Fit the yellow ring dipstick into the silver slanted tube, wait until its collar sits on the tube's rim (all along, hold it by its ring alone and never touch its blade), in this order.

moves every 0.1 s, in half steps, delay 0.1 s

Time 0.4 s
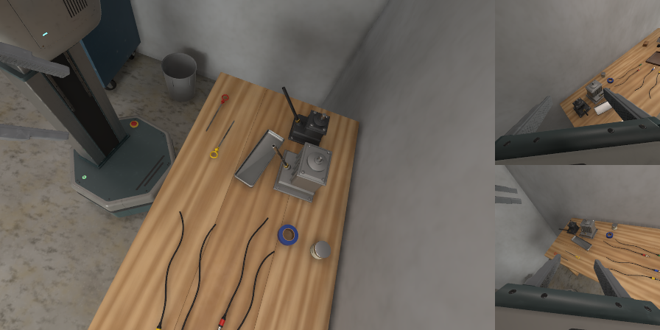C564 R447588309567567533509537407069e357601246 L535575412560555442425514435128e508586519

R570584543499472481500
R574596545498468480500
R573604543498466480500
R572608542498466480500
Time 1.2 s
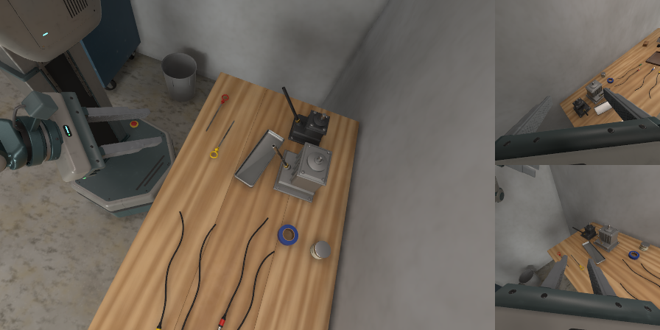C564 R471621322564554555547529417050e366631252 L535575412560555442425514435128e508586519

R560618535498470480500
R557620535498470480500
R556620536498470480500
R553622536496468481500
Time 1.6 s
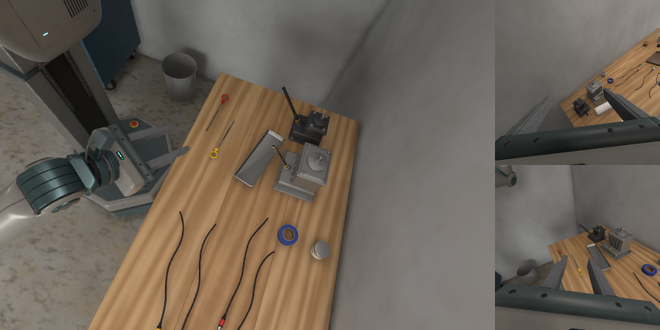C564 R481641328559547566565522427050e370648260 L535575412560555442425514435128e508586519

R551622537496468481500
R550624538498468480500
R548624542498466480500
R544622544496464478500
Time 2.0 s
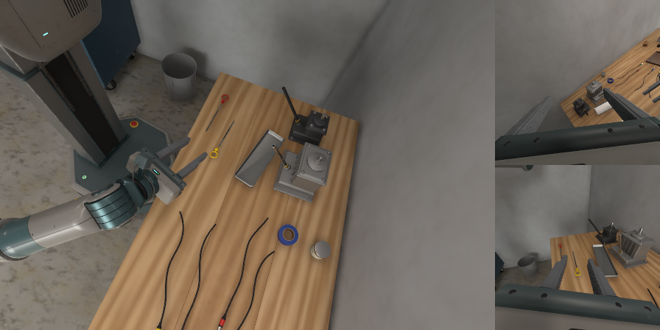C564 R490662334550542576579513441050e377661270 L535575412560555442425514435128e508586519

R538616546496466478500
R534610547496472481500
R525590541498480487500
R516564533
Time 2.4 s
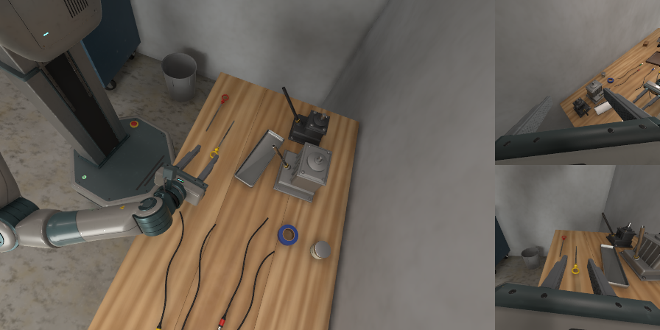C564 R497682342539537584590502457050e386671281 L535575412560555442425514435128e508586519

R508538521
hold
hold
hold
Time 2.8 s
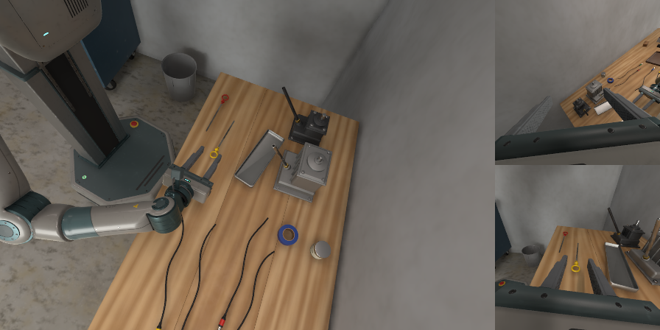C564 R499688345537537585592500460050e389674285 L535575412560555442425514435128e508586519

hold
hold
hold
R496496498
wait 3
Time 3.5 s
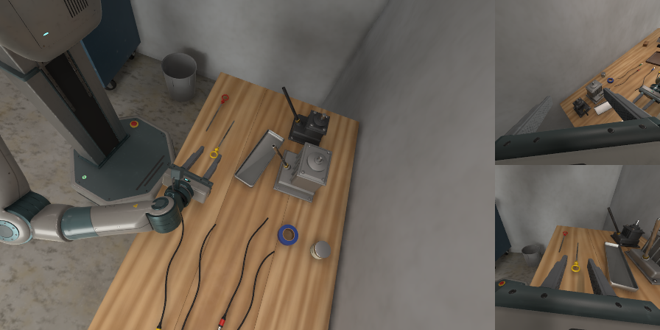C564 R499688345537537585591500460050e389674285 L535575412560555442425514435128e508586519

R501514512
R505532521
R509548530
R512550531
R510544527497500500500
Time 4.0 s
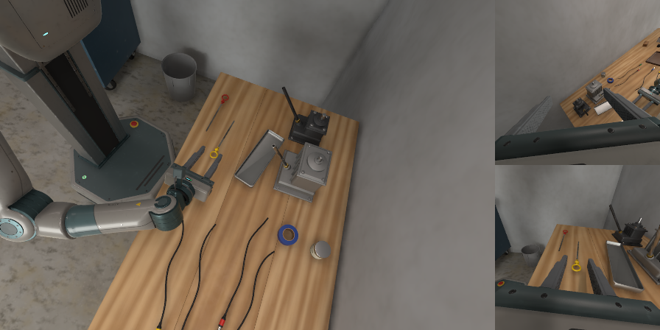C564 R500693348537537585592500460050e390675288 L535575412560555442425514435128e508586519

R508534521
R504522512
R500510507
hold
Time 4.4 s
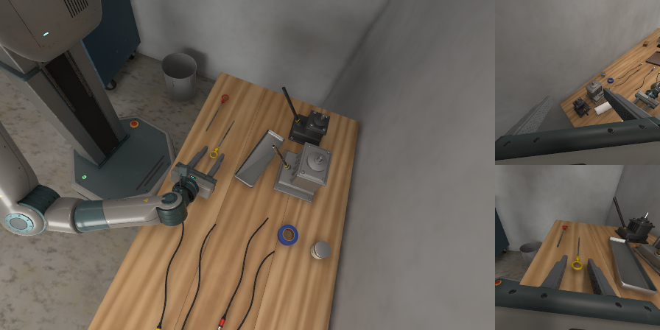C564 R502699352537538585592500460050e392678291 L535575412560555442425514435128e508586519

hold
hold
R497498500500500500460
R497498500500500500460
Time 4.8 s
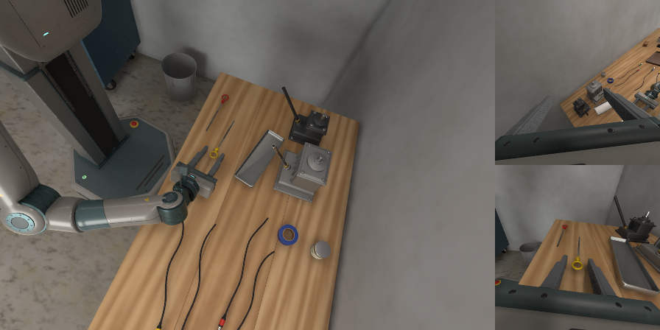C564 R502700352537538585592500460050e392678291 L535575412560555442425514435128e508586519

R497498500500500500467
hold
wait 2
R498478497
R499456496497500500500
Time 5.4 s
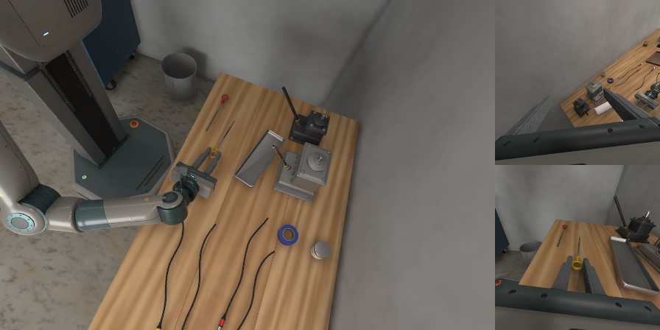C564 R502700352537538585592500460026e392678291 L535575412560555442425514435128e508586519

R501424492489500498500e515474472
R503402488479498495500
R505384484468498493500
R505376484461496494500
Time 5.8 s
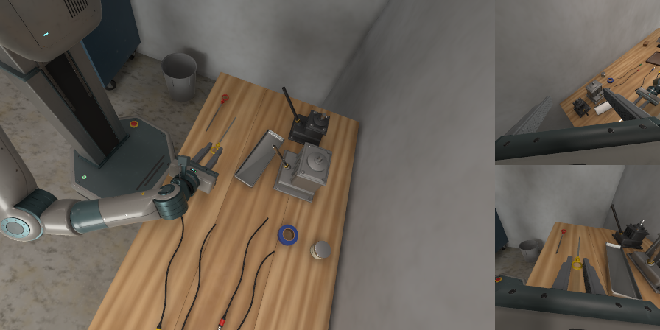C564 R503687351538544582592496460026e393674287 L535575412560555442425514435128e508586519

R508374484456496494500
R509376481455496493500
R510380480454498491500
R510382480453498492500
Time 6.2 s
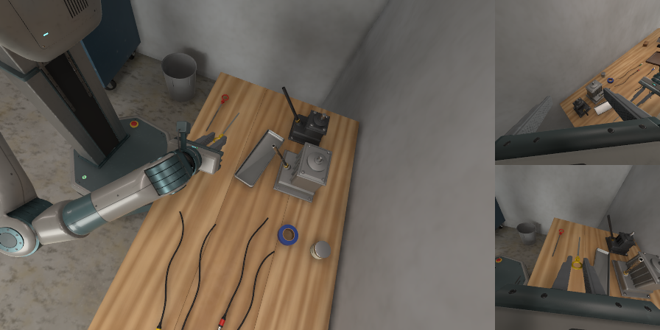C564 R504667348538561569592483465026e403660278 L535575412560555442425514435128e508586519

R510386480453496492500
R513390481454496494500e587394487
R513396481454496494500
R514402482454498494500
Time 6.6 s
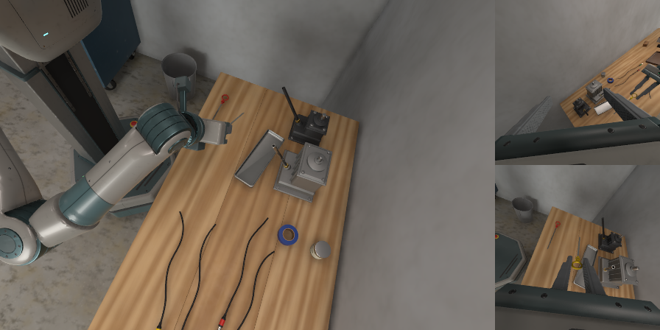C564 R507649345540576551591470473026e416643272 L535575412560555442425514435128e508586519

R514408482453498492500
R513414483453498492500
R514420485453498492500
R513426488453496492500e555390515
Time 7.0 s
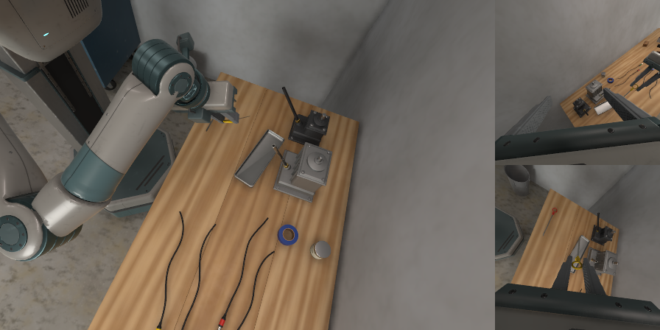C564 R510634342543585529590460484026e428625273 L535575412560555442425514435128e508586519

R516434491453496492500e547380513
R516442491453496492500e541374515
R515452494454498494500e533374518 Le502502496
R514460495454498494500e532378527
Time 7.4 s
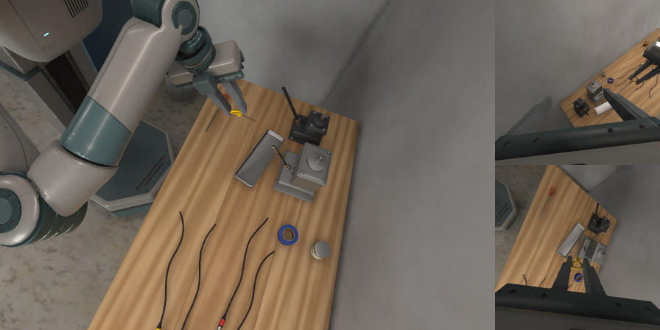C564 R513623341547588506588453498026e437605275 L535575412560555442425514435128e508586519

R514468499453498492500e528384532
R515478504454496491500e528396539
R515488504455496493500e528410542
R517496503461498494500e524416544
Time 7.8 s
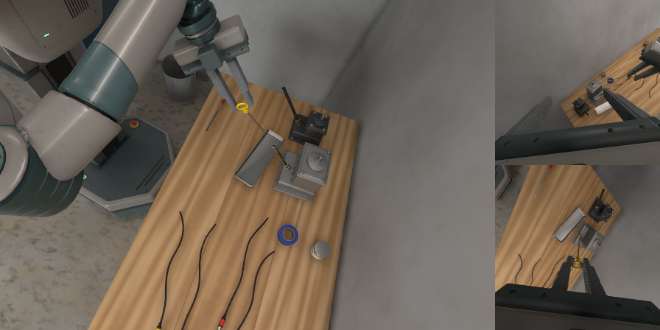C564 R516619341550585483586451512026e442585280 L535575412560555442425514435128e508586519

R517506493470498497500e515440531
R517510485480498497500e506462518
R512508486e501486504
Re500496500
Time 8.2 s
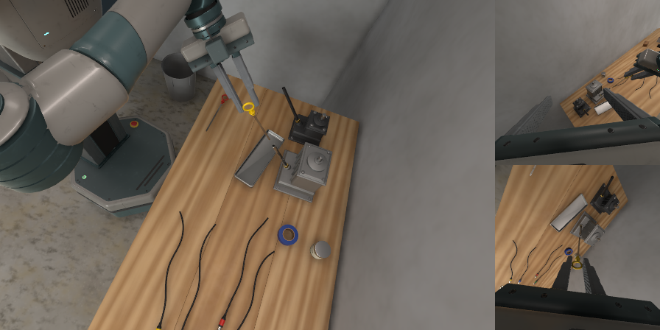C564 R520620340552580470585452521026e444574285 L535575413560555442425514435128e508586519

hold
hold
hold
hold
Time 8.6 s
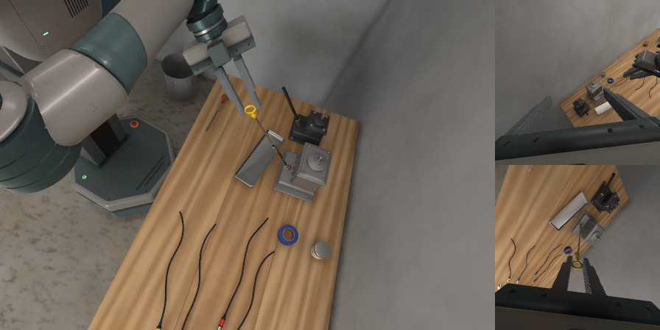C564 R520620339553579469585452522026e444573285 L535575412560555442425514435128e508586519

hold
R502508499500502500500
R506516501
R510522503
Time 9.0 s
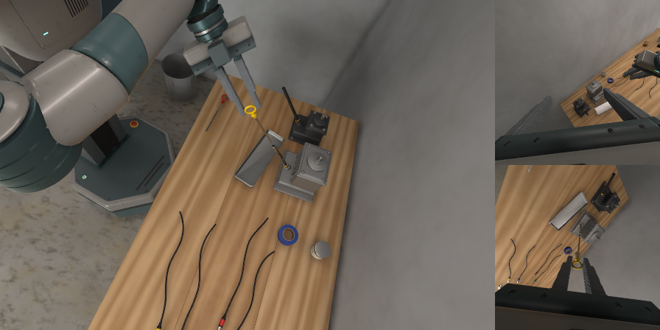C564 R521621339553579469585452522026e444573285 L535575412560555442425514435128e508586519

R510520503499500498500
R508518501
R507518500
R510522500
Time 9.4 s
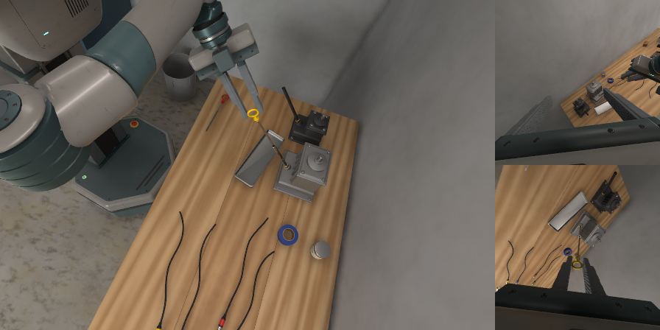C564 R523625340553579469585452522026e446575287 L535575412560555442425514435128e508586519

R513526501
R520538500
R527550500
R536566501
